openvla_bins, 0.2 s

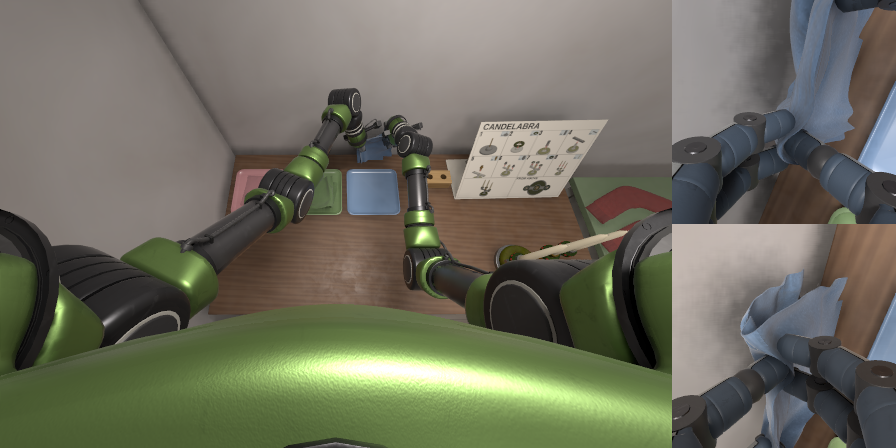R 189 -320 907, -6 -15 99, 29 94 16, 0, tips 0 -6 145, 12 5 146, -12 3 147. L 92 -316 916, 21 -19 96, 28 95 12, 0, tips 0 8 145, 12 -2 147, -12 -3 145. Base. Head 0 69. Camera 896, 0 -36 -93

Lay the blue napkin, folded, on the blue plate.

128 131 135 127 129 128 0 128 128 128 128 128 128 128 128 128 128 131 135 128 128 128 0 128 128 128 128 128 128 128 128 128 128 128 128 128 128
